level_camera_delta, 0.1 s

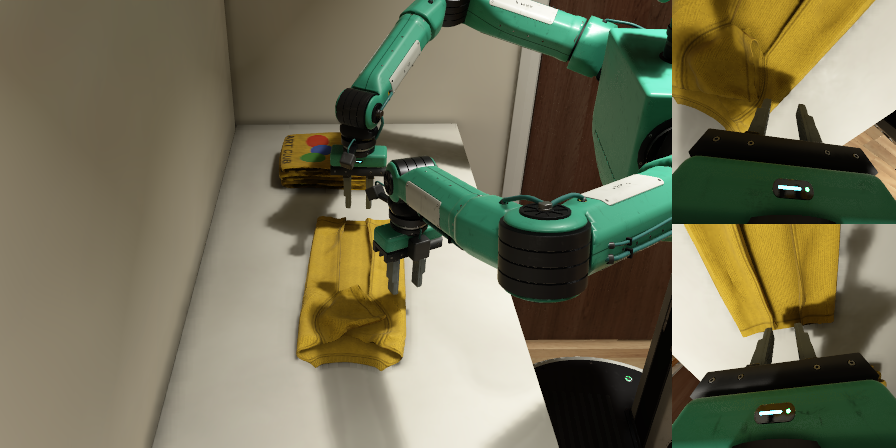R 41 795 1310, 1 100 0, -100 1 8, 31. L 116 796 1035, -1 100 0, 89 1 45, 38. Base. Camera 862, 0 54 84, 100 1 0

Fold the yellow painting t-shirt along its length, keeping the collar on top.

R496501501500509499500 L500501510500496500497 B500500500
